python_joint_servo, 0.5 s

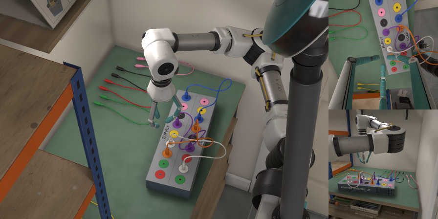R joints 111 65 -82 106 -81 106 80, 482 -288 187, 3 -2 -100, -79 61 -3, 26, tips 0 -20 200, 17 9 199, -17 9 199. Torso joints 242. Base. Camera 89 586 1486, 24 -56 -79, -92 -39 -1
arm.servo_j([1.929, 1.130, -1.434, 1.856, -1.418, 1.856, 1.403])
arm.gripper.move(0.026)
arm.move_thumb(0.000, -0.020, 0.200)
arm.move_index(0.017, 0.009, 0.199)
arm.move_middle(-0.017, 0.009, 0.199)
torso.move(0.242)
base.move(0.000, 0.000, 0.000)

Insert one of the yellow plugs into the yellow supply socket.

arm.servo_j([1.920, 0.764, -1.461, 1.630, -1.522, 1.763, 1.352])
arm.move_thumb(0.000, -0.020, 0.199)
